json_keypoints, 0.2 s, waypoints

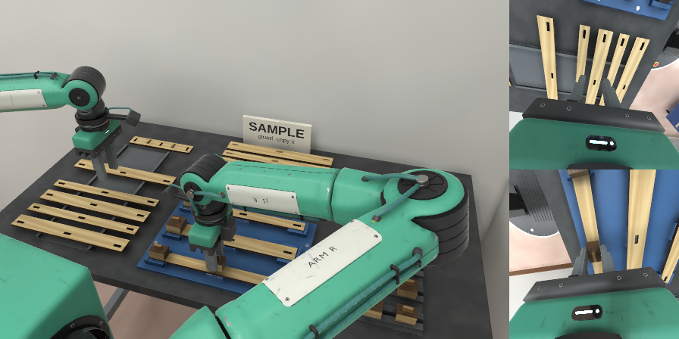R 460 -115 48, 0 0 -100, 99 11 0, 24. L 542 205 128, 0 0 -100, -99 -11 0, 34. Base. Camera -54 -440 731, 73 33 -60, 40 -91 -1
{"right": {"points": [460.2, -114.4, 168.1, 438.0, -117.2, 48.2, 481.6, -112.4, 48.0]}, "left": {"points": [541.3, 206.0, 248.0, 515.1, 202.5, 127.9, 568.5, 208.5, 128.1]}, "base": [0.0, 0.0, 0.000]}

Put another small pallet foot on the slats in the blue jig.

{"right": {"points": [460.6, -113.2, 165.7, 450.1, -114.7, 45.8, 470.0, -112.6, 45.7]}, "left": {"points": [541.3, 205.8, 248.0, 515.1, 202.3, 127.9, 568.6, 208.3, 128.1]}}
